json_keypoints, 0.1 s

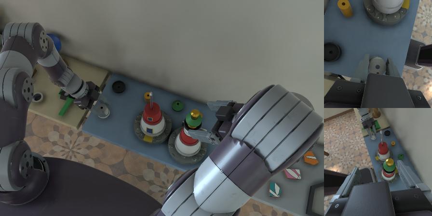R 388 -162 364, 13 71 -69, 98 -18 -1, 92. L 426 224 59, 7 -53 -85, -99 -13 0, 42. Base. Camera 34 -185 1098, 42 17 -89, 39 -92 0
{"right": {"points": [372.4, -247.8, 446.0, 333.0, -151.7, 363.8, 442.9, -172.3, 363.2]}, "left": {"points": [417.8, 287.6, 161.1, 395.6, 220.1, 59.5, 456.8, 228.4, 59.4]}, "base": [0.0, 0.0, 0.000]}

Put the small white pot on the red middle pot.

{"right": {"points": [371.9, -248.2, 446.0, 332.6, -152.1, 363.9, 442.5, -172.7, 363.4]}, "left": {"points": [405.3, 276.1, 199.1, 396.3, 208.4, 97.6, 442.9, 219.3, 97.5]}, "base": [0.2, -0.1, 0.000]}
